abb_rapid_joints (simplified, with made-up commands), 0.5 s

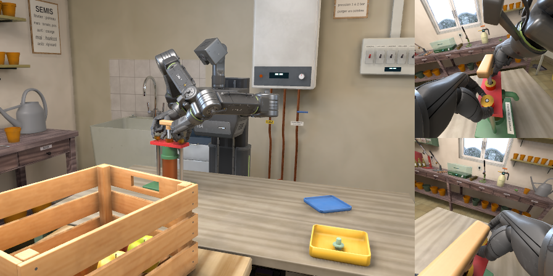R joints 136 -10 -135 85 107 -81 169, 559 -20 1040, 50 1 -87, 6 -100 2, 11, tips 12 23 104, 13 56 105, 6 38 53, -8 36 47, -18 35 43. L joints 98 29 -92 58 140 -79 -29, 573 88 1040, -45 -22 -87, -41 91 -2, 11, tips 12 -23 104, 12 -56 105, 5 -38 53, -8 -36 47, -18 -35 43. Torso joints 659. Base. Camera 1689 730 1302, -88 -43 -20, -43 90 1
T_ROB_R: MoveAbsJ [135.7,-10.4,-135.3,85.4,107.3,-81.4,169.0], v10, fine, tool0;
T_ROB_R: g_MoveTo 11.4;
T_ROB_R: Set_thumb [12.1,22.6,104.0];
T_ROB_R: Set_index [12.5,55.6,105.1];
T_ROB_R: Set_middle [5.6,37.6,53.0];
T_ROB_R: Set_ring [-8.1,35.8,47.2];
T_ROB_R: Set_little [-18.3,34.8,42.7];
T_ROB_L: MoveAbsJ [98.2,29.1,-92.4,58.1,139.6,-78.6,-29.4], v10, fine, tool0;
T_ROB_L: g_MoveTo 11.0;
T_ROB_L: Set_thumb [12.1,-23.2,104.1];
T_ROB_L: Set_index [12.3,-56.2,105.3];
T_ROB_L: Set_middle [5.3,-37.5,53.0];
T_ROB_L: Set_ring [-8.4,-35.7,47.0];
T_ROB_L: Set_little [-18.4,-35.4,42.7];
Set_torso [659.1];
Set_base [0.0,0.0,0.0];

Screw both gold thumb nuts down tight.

T_ROB_R: MoveAbsJ [136.1,-1.9,-131.5,96.3,93.8,-74.4,164.5], v100, fine, tool0;
T_ROB_R: g_MoveTo 18.4;
T_ROB_R: Set_thumb [12.0,16.9,104.0];
T_ROB_R: Set_index [13.3,60.8,105.3];
T_ROB_R: Set_middle [5.6,37.6,52.9];
T_ROB_R: Set_ring [-8.1,34.3,47.2];
T_ROB_R: Set_little [-18.1,34.8,42.6];
T_ROB_L: MoveAbsJ [101.6,37.6,-97.1,73.8,136.0,-61.8,-12.7], v150, fine, tool0;
T_ROB_L: g_MoveTo 18.4;
T_ROB_L: Set_thumb [12.1,-17.2,104.1];
T_ROB_L: Set_index [12.2,-62.7,105.4];
T_ROB_L: Set_middle [5.3,-36.5,56.0];
T_ROB_L: Set_ring [-8.4,-34.7,49.0];
T_ROB_L: Set_little [-18.4,-34.4,43.7];
Set_torso [660.1];
